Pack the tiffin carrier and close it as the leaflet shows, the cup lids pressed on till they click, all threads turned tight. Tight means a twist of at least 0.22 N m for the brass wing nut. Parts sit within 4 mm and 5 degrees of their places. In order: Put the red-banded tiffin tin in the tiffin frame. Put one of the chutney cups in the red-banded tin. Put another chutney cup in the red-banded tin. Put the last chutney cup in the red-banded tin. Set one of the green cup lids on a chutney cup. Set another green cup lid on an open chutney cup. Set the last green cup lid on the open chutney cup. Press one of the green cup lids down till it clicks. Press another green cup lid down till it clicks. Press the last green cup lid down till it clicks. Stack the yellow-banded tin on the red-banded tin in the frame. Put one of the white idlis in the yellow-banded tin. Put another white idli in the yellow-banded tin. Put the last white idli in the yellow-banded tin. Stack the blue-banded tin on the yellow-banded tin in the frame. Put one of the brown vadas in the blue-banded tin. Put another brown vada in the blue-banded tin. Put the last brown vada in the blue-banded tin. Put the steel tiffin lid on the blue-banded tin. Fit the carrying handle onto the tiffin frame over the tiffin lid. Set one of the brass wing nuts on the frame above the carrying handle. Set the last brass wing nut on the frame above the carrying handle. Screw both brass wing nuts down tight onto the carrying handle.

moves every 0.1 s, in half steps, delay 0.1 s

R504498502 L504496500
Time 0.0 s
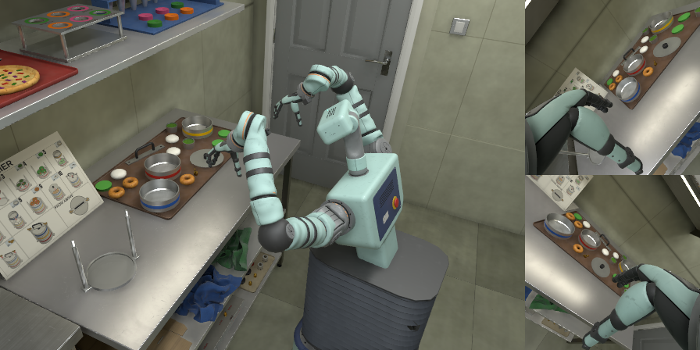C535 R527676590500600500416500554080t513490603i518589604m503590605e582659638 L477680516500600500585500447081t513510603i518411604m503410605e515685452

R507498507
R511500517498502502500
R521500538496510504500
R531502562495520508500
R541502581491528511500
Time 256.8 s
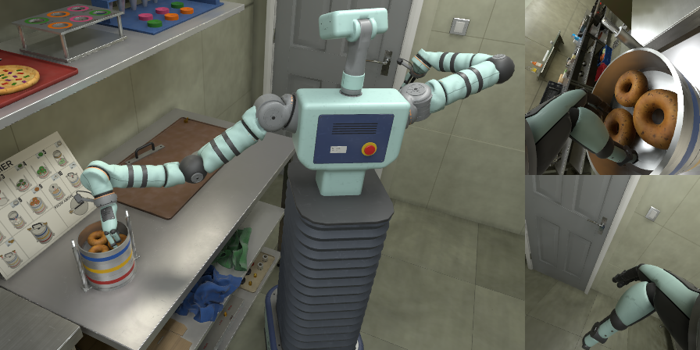C535 R656678677472594519556500583080t513490603i518589604m503590605e697622589 L400725482520598507467500594046t512501605i512422605m505463556e451693533

Lt500499500
Lm500500503
hold
Lm500500501
hold
L502486500
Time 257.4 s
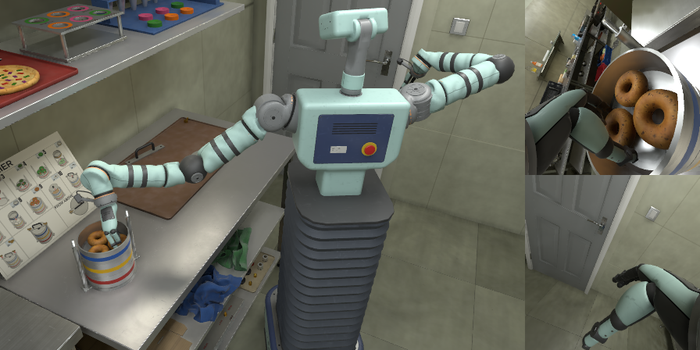C535 R656678677472594519556500583080t513490603i518589604m503590605e697622589 L400725482520598507467500594045t513500605i512422605m505464562e451693533

L502470500
L500452500e492488499
L500440500
L502448500
L502464500
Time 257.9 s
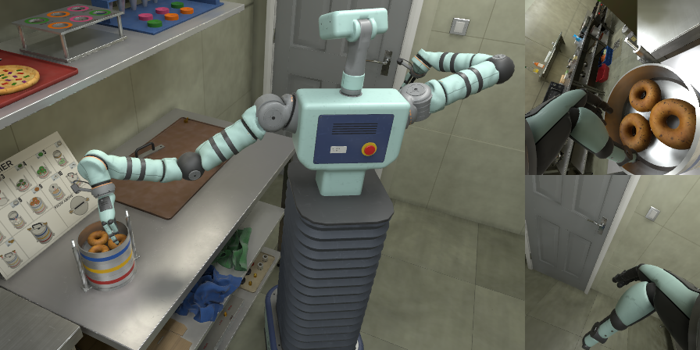C535 R656678677472594519556500583080t513490603i518589604m503590605e697622589 L400715482519598507467500594045t513500605i512422605m505464562e449690533

L502482500
hold
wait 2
Lt500501500i501498500m500500503
Lt500504500i503495500m499497518
Lt500508499i505491499m499478536
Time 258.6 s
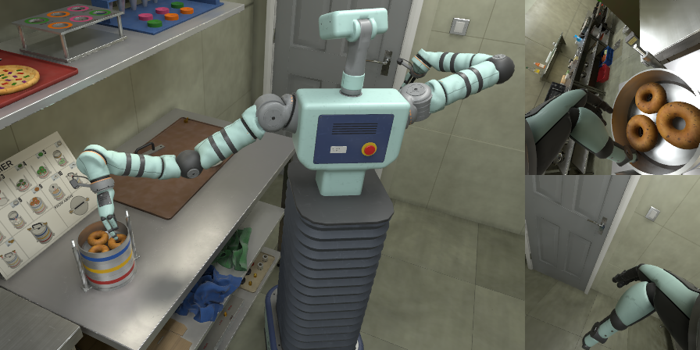C535 R656678677472594519556500583080t513490603i518589604m503590605e697622589 L400712482520598507467500594045t513500605i513421605m505464564e448689534

Lt500509499i506491499m500456539
Lt500507499i505494499m501454526
Lm501464509
Lm501482500
hold
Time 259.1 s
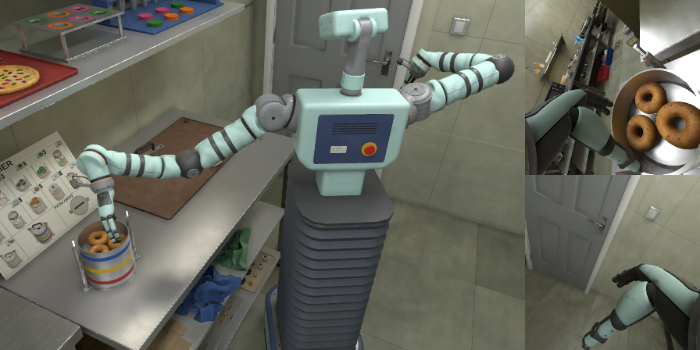C535 R656678677472594519556500583080t513490603i518589604m503590605e697622589 L400712482520598507467500594081t512510603i520411604m505416606e448689534

L500494502t500498501i500506501m500502500
L496486506500504500500t500492501i500511501m500510500
L491480515500508500500t500489501i500514501m500512500
L483478535500514502500t500488501i500512500m500511500
L475478560498522502500i500511500m500512500
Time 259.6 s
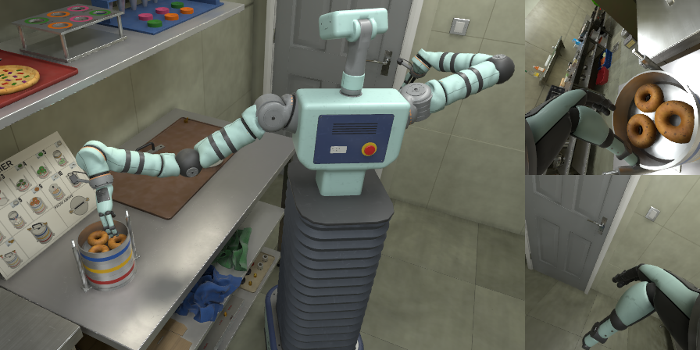C535 R656678676472594519556500583080t513490603i518589604m503590605e697622589 L398709484520598506471500596068t512503604i520423605m505421605e447688535

L477486584498528504500t500494499i500504500m500511500
L482496602500534504500t500497498i500505500m500505500e517538557
L491502607498540504500t500494499m500504500e528548554
L499504608498544506500t501500500e536552553
L507506608498546506500t500495500i500504500m500505499e544552547
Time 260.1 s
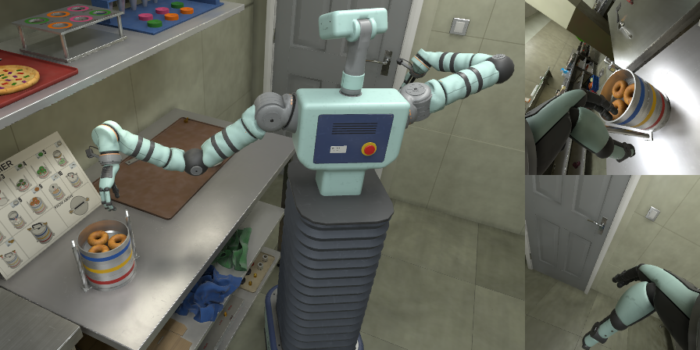C535 R656678677472594519556500583080t513490603i518589604m503590605e697622589 L393708510516599497504502600048t513493604i520432605m505432605e451696548

L514508605498548506500i500501500m500501500e549550538
L518510605498550506500i500501500m500501500e553548530
L522512605498550506500t500492500i500503500m500502500e556546522
L528512602498552506500t500498500i500499500m500499500e555542514
L532512600498554504500m500498500e556538503
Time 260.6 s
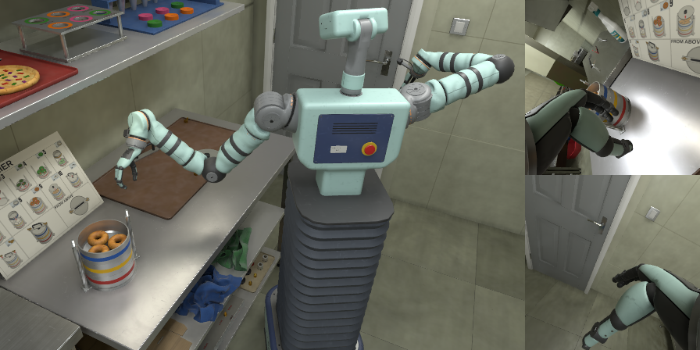C535 R656678677472594519556500583080t513490603i518589604m503590605e697622589 L397711540506599489549507587039t513487605i520435605m505436605e465710558

L536512599498554504500e554532498
L540512597498554502500e550528494
L544512595500556500500e543524490
L546514593502556498500e539520489
L546514593502556496500e533514489
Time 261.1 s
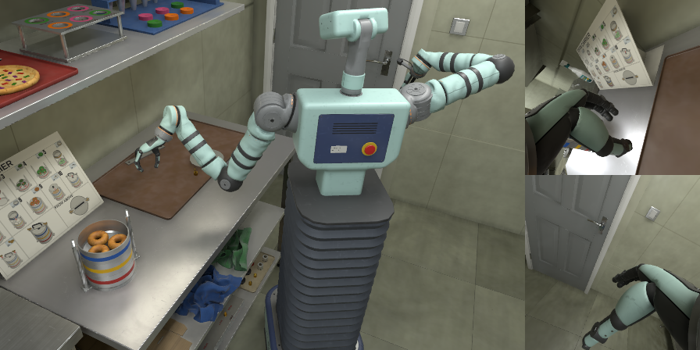C535 R656678677472594519556500583080t513490603i518589604m503590605e697622589 L407715568496599486586511550042t513488605i520433605m505433605e479719557

L546514593502556496500e525510490
L547514590504554494500e519508490
L547516590505552492500
L547516590505552492500
L547518590505552494500
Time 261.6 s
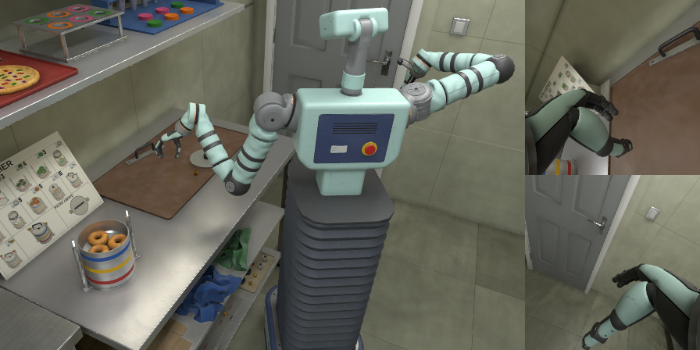C535 R656678677472594519556500583080t513490603i518589604m503590605e697622589 L420719594494599490600506500042t513488605i520433605m505433605e485722555

L545518591505548494500e496498496
L545520591507546491500e490496501
L547520588507546491500e488496503
L547524588505544494500e487496507
L547528587506540496500e487494509
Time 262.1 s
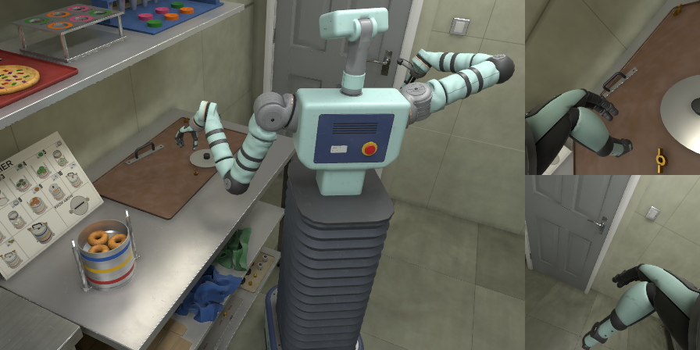C535 R656678677472594519556500583080t513490603i518589604m503590605e697622589 L434725620497600496590501456042t513488605i520433605m505433605e484721556

L551534580506538496500
L547538564504532496500
L540540547502524496500
L528532530502516498500
L517520517502510498500
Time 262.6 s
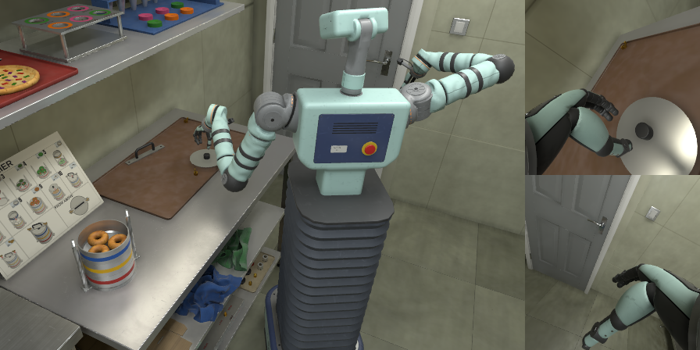C535 R656678677472594519556500583080t513490603i518589604m503590605e697622589 L446735639499600499573500432042t513488605i520433605m505433605e482720559

L508510505
hold
hold
hold
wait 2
L496498496
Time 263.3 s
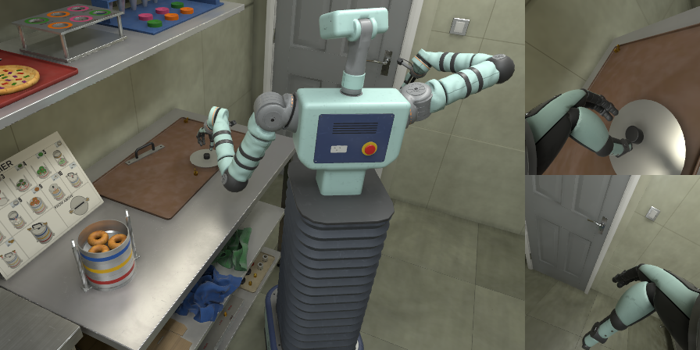C535 R656678677472594519556500583080t513490603i518589604m503590605e697622589 L448737641500600499571500430042t513488605i520433605m505433605e483720558

hold
hold
hold
L500512498
L500526498502502500500
L500536498
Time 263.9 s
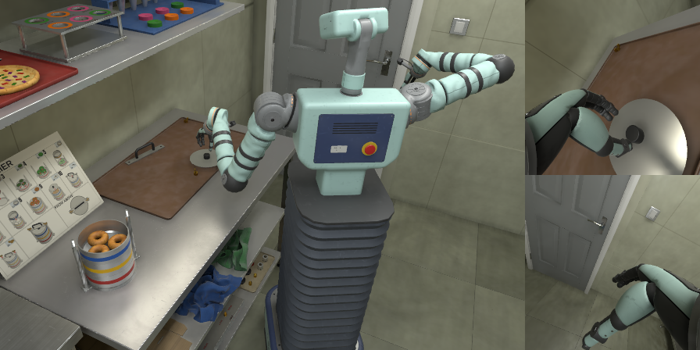C535 R656678677472594519556500583080t513490603i518589604m503590605e697622589 L448739641500600499571500430042t513488605i520433605m505433605e482720558

L500542498
L500534498
L500518498
L500506498
L500500498
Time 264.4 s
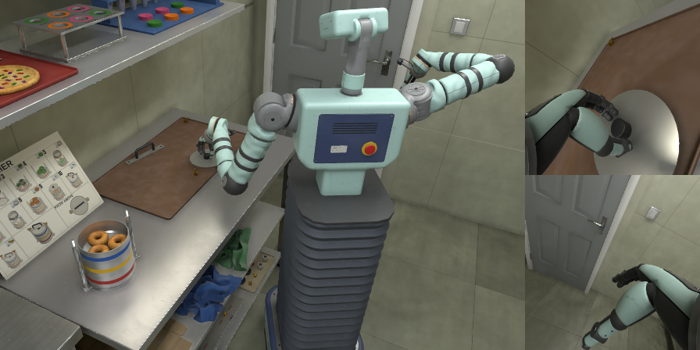C535 R656678677472594519556500583080t513490603i518589604m503590605e697622589 L448748641500600500571500429042t513488605i520433605m505433605e483721554

hold
Lt500497500i500503500m500503500
Lt500495500i500505500m500505500
Lm500505500
Lt500495500i500505500m500505500
Lt500496500i500505500m500505500
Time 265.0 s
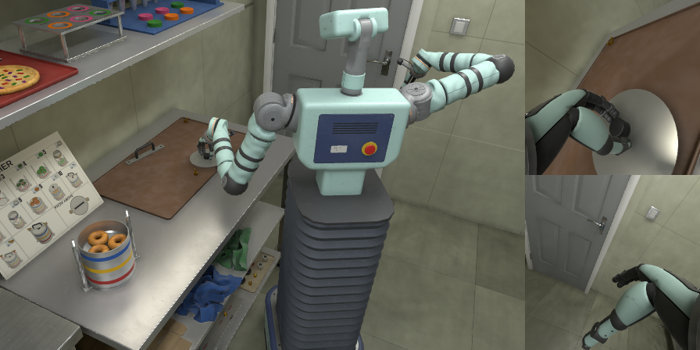C535 R656678677472594519556500583080t513490603i518589604m503590605e697622589 L448748641500600500571500429034t513484605i520437605m505437605e483721554

Lt500496500i500505500m500505500
Lt500496500i500505500m500505500
Lt500496500i500506500m500505500
Lt500500499i500506500m500505500
Lt500496499i500502499m500501499
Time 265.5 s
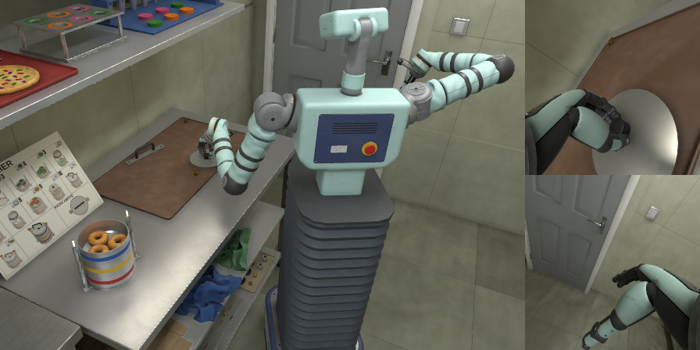C535 R656678677472594519556500583080t513490603i518589604m503590605e697622589 L448748641500600500571500429024t513480605i520444606m505444605e483721554

Lt501490498i500503499m500502499
Lt501484496i499504498m500504498
Lt501485496m500505498
Lt501485496i499507498m500507497
Lt501486497
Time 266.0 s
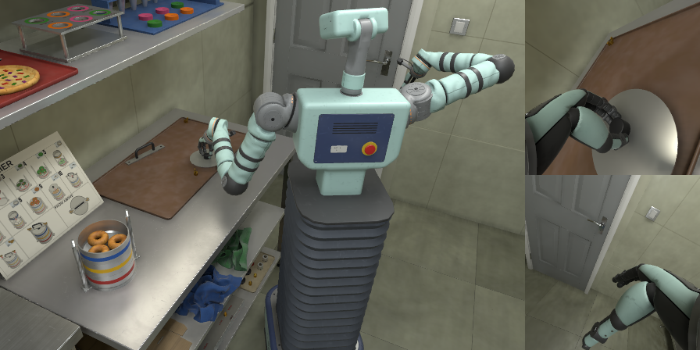C535 R656678677472594519556500583080t513490603i518589604m503590605e697622589 L448748641500600500571500429021t513478604i520444605m505444605e483721554

Li499508498
hold
hold
hold
L500486498
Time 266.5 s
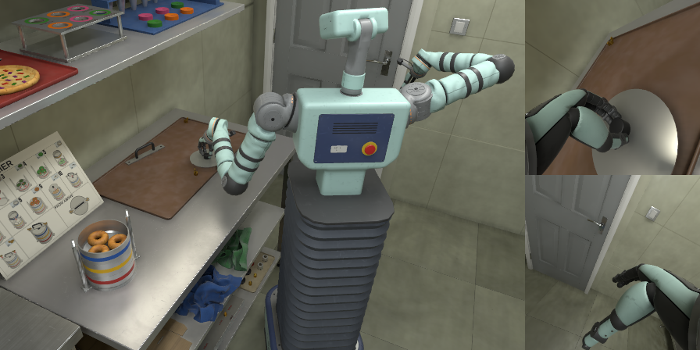C535 R656678677472594519556500583080t513490603i518589604m503590605e697622589 L448748641500600500571500429021t513478605i520445605m506445605e483721554

L500470496
L498446494
L491428487500498500500e489496513
L479424466500494500500
L467430442500492500500
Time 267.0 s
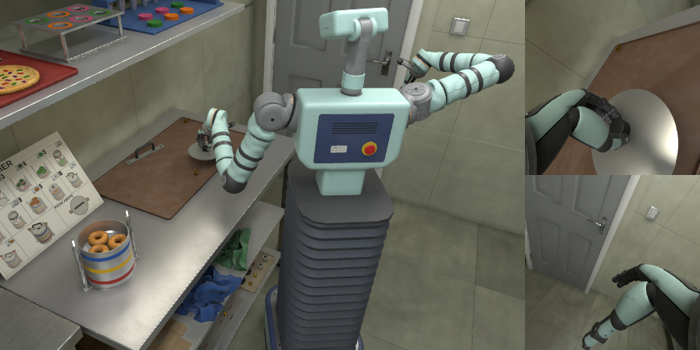C535 R656678677472594519556500583080t513490603i518589604m503590605e697622589 L446736639500600500571500430021t513478605i520445605m506445605e482720556

L460444423500490500500
L453456410498488500500
L452464406498486500500
L454468403500486500500
L454470403500486500500
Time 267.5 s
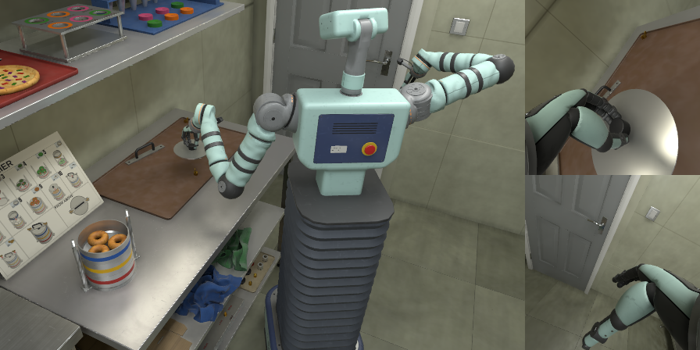C535 R656678677472594519556500583080t513490603i518589604m503590605e697622589 L435723616500600501579500438021t513478605i520445605m506445605e480719547

L456470403498484500500
L456470401498484500500
L458470401500484500500
L458470401500482500500
L458470403498482500500
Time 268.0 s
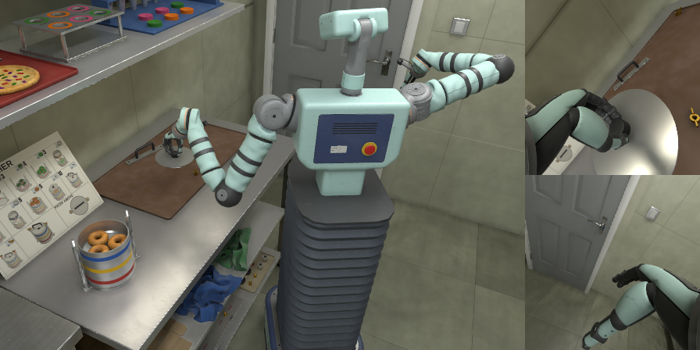C535 R656678677472594519556500583080t513490603i518589604m503590605e697622589 L423715589500600501587500450021t513478605i520445605m506445605e479716532

L460468403498484500500
L462466403498484500500
L462464405498482500500
L464462407500482500500
L466462404500482502500e499474460
